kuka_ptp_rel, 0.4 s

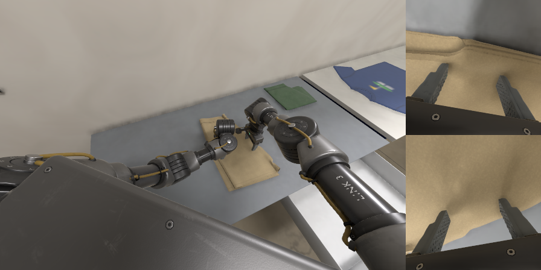R joints 73 -15 -131 23 -60 20 13, 631 -77 832, 5 -7 -100, 80 60 0, 72. L joints 30 -6 -44 70 65 -108 104, 519 72 831, -1 1 -100, 81 59 0, 71. Torso joints 845. Base. Head 20 54. Camera 119 25 1531, 55 20 -81, 34 -94 0

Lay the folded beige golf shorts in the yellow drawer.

R: PTP_REL {A1 -2.93, A2 -2.95, A3 -11.35, A4 -5.68, A5 5.23, A6 9.25, A7 4.47}
L: PTP_REL {A1 -1.44, A2 -2.42, A3 4.41, A4 -3.28, A5 -1.07, A6 4.98, A7 -2.29}
